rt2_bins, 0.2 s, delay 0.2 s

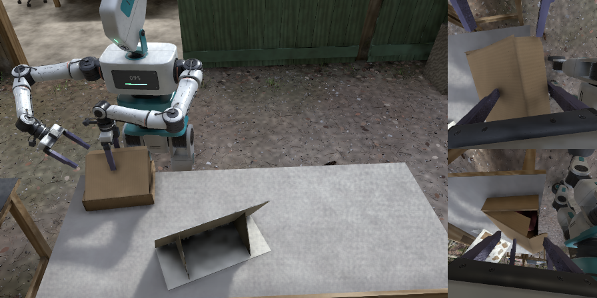R 385 -231 978, 5 76 -64, -100 6 0, 115. L 351 -93 939, 7 1 -100, -98 -17 -7, 127. Base. Camera 1496 523 2045, -74 -8 -66, -8 100 -2

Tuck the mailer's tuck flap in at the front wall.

0 128 129 128 128 128 128 25 128 128 128 128 128 128 2 128 128 128
